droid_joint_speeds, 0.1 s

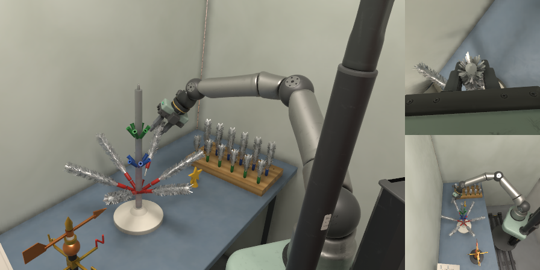R joints 20 63 61 74 -29 41 32, 709 251 204, 22 58 -79, -3 -80 -60, 30. Torso joints 547. Base. Camera -441 520 787, 83 -33 -45, -33 -94 8

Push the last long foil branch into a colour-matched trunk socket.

[-0.02, -0.01, -0.01, 0.01, 0.00, -0.02, 0.02, 0.76, 0.000, 0.000, 0.000, 0.00]
